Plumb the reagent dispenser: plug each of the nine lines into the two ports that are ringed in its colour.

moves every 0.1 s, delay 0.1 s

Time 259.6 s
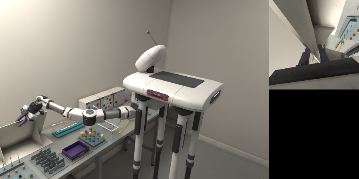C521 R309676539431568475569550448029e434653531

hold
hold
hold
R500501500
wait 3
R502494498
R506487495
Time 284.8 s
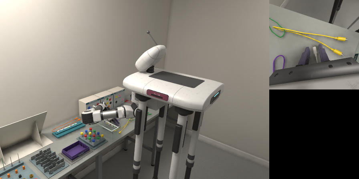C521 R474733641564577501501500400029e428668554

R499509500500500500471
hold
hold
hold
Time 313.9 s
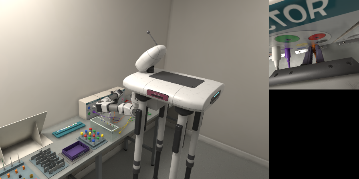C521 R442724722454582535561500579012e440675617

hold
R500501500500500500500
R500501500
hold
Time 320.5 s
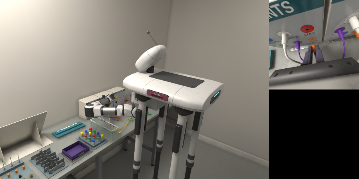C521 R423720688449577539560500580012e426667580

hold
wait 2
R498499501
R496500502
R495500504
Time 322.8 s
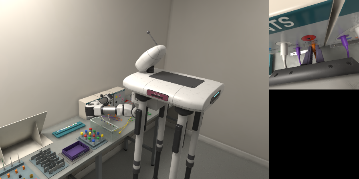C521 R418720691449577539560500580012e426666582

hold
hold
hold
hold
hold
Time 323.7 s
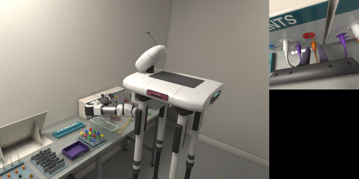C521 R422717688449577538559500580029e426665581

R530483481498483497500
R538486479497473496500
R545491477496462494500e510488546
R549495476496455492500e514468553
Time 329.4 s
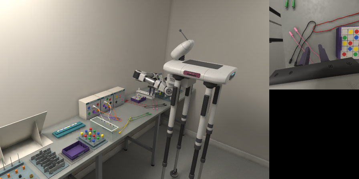C521 R561708782484594470411500546029e518634730

B502458500
B502459500
B502461500
B502463500
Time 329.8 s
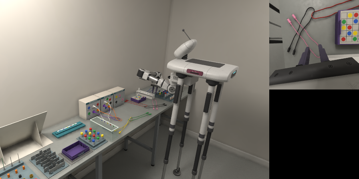C521 R571708796484594470411500546029e528634744

B502464500
B502466500
B502468500
B502470500
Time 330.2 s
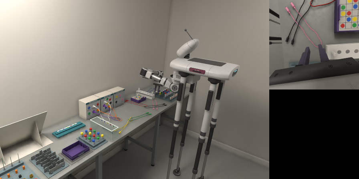C521 R579708808484594469411500546029e536634755

B501471500
B501473499
B501476499
B501479500
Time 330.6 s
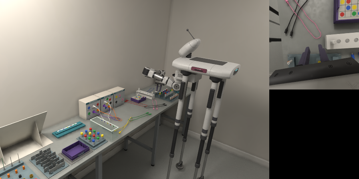C521 R586708817484594470411500547029e542634765

B501481500
B501482500
B501485500
B501487500
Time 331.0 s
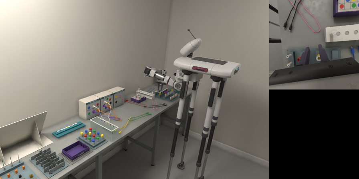C521 R590708823484594470411500546029e547634771

B501490500
B501492500
B500495500
hold
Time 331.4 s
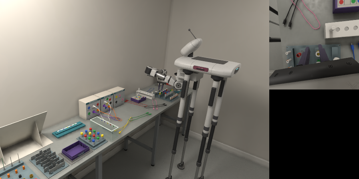C521 R592708826484594470411500546029e548634774

hold
hold
hold
hold
R492500507
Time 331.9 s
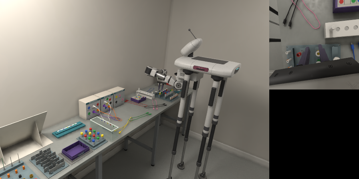C521 R592708826484594470411500546029e548634774

R483500517
R470501530
R460501540
R453502547
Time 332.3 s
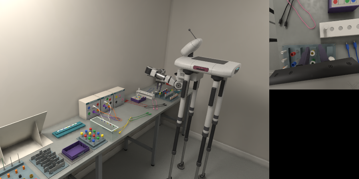C521 R583708834485594469411501546029e549636776

R450504549
R452511548500500501500
R457516543
R467517532
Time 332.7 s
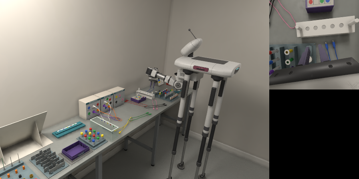C521 R562711853485594469411501546029e554642786

R478514521
R490508510
R497503504
hold
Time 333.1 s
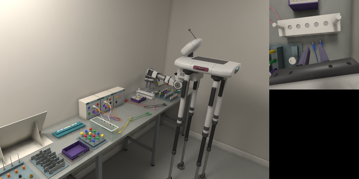C521 R554715860484594469411500546029e557645790

hold
R501509499495499504500
R503519498489498507500
R506531498482498510500
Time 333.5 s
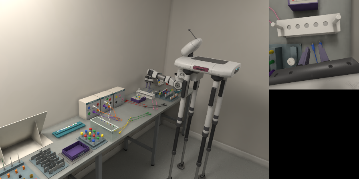C521 R554719859481591462411500545029e560648794

R506536498480497512500
R505533497484498510500
R502525498491499506500
R500516499
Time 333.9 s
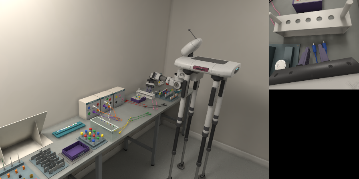C521 R556732859473577442409500542029e575660807

R500510500499500501471
R500505500
hold
hold
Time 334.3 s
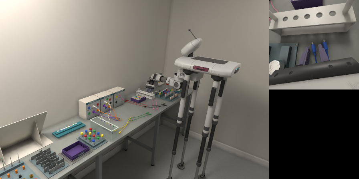C521 R556735859473576441409500542021e577662808

hold
hold
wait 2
R499495500
R499486500501501500500
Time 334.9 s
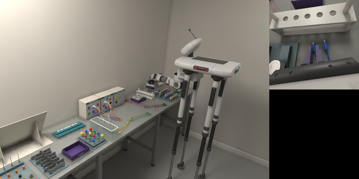C521 R556735859473576441409500542011e576662808

R499471501500505500500
R498459502499511500500
R495447506498522500500e491454492
R491440507498533501500e489441487
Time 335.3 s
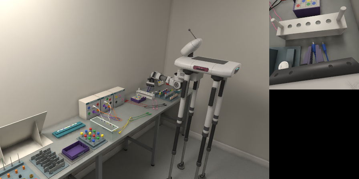C521 R555722859466576445415500552011e572649805

R489435508498542502500e487434479
R489433508498546502500e482439469
R489432509498548502500e480442460
R489433510498549503500e473457452
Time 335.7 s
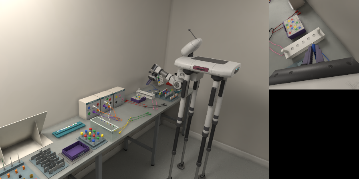C521 R551695862438573473460499592011e566624792

R490434510499549503500e462480446
R491434510500549503500e454503441
R490433509501548502500e454518440
R489432507502545503500e464514442
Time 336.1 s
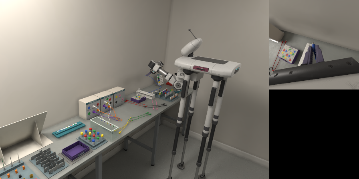C521 R547667866431570521529500596011e550621768

R489431505503537503500e476511455
R491431503504527504500e487505470
R492432502504513504500e498494486
R493432501505503504500e505490503
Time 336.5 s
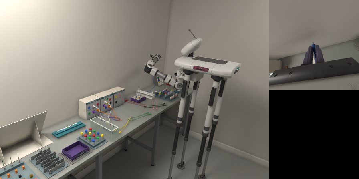C521 R543638867445564553570500571011e545622754

R495431500505497504500e509486510
R495432498505495504500e511488516
R495431496504495504500e514481514
R496432493504495505500e515481513
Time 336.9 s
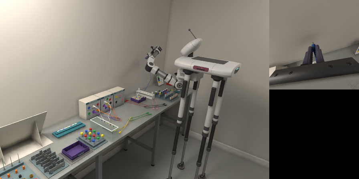C521 R541609866440558555568500574011e549616759

R497431489505495505500e516479510
R497433484505495505500e516477503
R496441480504496504500e514476497
R497453477503496503500e509486499
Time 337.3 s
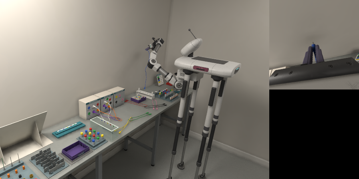C521 R540581860433550554563500578011e555606762

R498472476e501496496
R498488476e495501490
R498498476
R499500477
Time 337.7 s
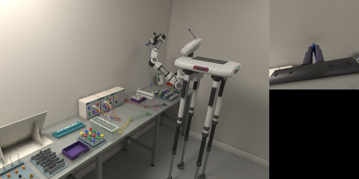C521 R540571850430548554561500579011e554606758

R499501481
R499501485
R500501490
R500500494
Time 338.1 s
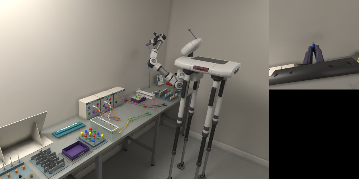C521 R540572842430548554561500579011e552607753

hold
hold
hold
hold
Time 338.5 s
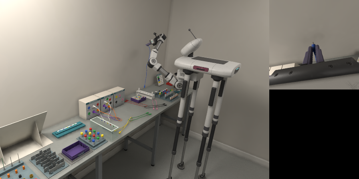C521 R540572842430548553561500579011e552607753

hold
hold
hold
hold
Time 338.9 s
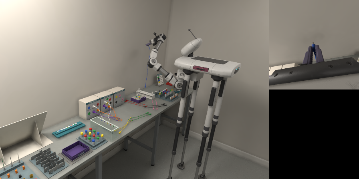C521 R541571842430548553561500579011e552607753

hold
hold
B499502500
B499506500
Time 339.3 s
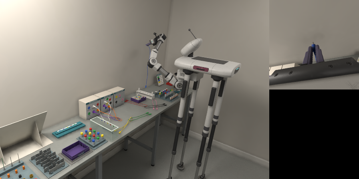C521 R541572842430548553561500579011e552606752

B498510500
B497514500
B496518501
B495521501
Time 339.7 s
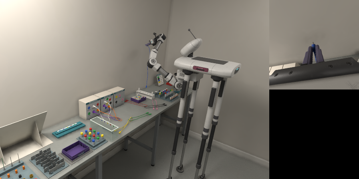C521 R539572838430548553561500579011e550606747

B494524501
R500500499 B494527500
B493531500
B493534500
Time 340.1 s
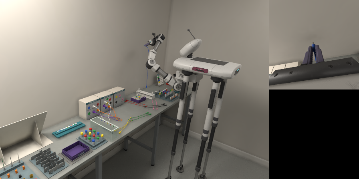C521 R534571828430548553561500580011e545606737

B492536501
B492538501
B491540501
B490542501
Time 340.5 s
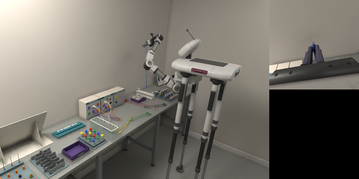C521 R527572813430548553560500580011e538607722

B490544501
B490545501
B490546501
B489547501
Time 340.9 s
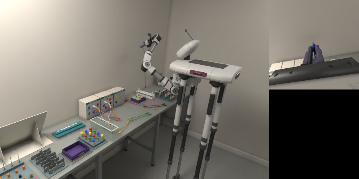C521 R519572796430548553560500580011e530607705

B489547501
B489547501
B490547501
B490546501
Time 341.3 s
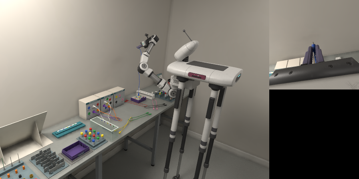C521 R510571777430548553560500580011e522607686

B490545501
B490544501
B490543501
B491541501
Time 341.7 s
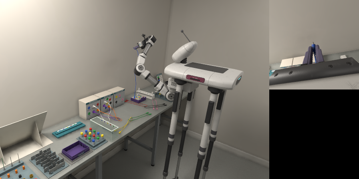C521 R502571760430548553560500580011e514607668

B491539501
B492536500
B492533500
B493531500
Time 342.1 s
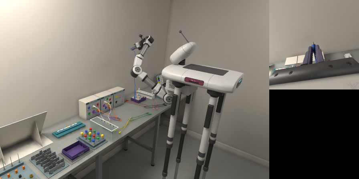C521 R495571744430548552560500580011e507607654

B494528501
B495525501
B495521501
B496517500
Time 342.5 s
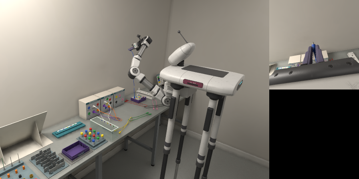C521 R490572734429548552559500580011e503607644

B497514500
B498510500
B498506500
hold
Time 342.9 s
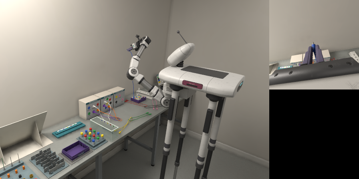C521 R487572729429548552559500580011e501607640

hold
hold
hold
hold
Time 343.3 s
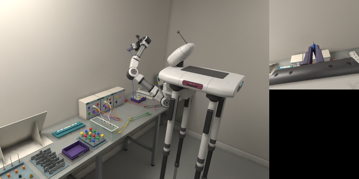C521 R488572729429548552559500580011e501607640

hold
hold
hold
hold
